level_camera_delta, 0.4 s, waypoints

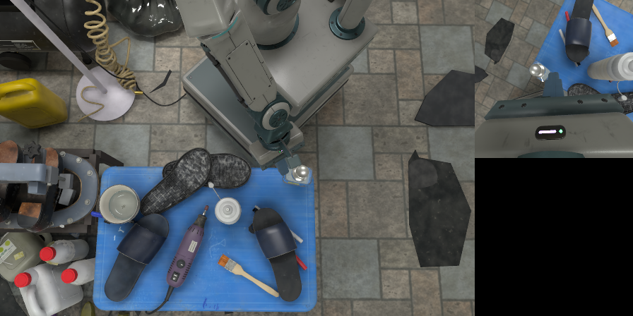R 113 902 137, 23 89 -40, -85 -1 -52, 0. Camera 1075, 0 98 18, 100 0 0

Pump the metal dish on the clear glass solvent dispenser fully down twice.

R553514505501475500501
